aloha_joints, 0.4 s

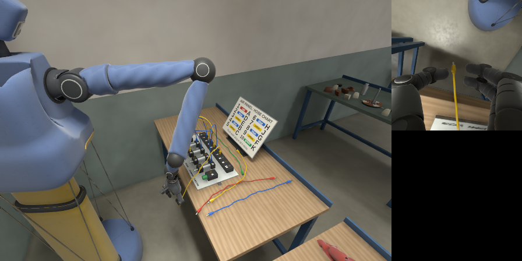R joints -6 98 -108 122 30 -19 38, -61 -624 848, 7 2 -100, 79 61 7, 30, tips 0 -27 159, 15 26 160, -15 25 160. Torso joints 922. Base. Camera -803 -739 1847, 82 -3 -57, -5 -100 -2
[-0.101, 1.713, -1.888, 2.130, 0.518, -0.337, 0.667, 0.20, 0.000, -0.027, 0.159, 0.015, 0.026, 0.160, -0.015, 0.025, 0.160, 0.922, 0.000, 0.000, 0.000]

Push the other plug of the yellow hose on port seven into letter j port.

[-0.112, 1.592, -1.910, 2.000, 0.636, -0.308, 0.702, 0.20, 0.000, -0.028, 0.159, 0.015, 0.026, 0.160, -0.015, 0.026, 0.161, 0.923, 0.000, 0.000, 0.000]
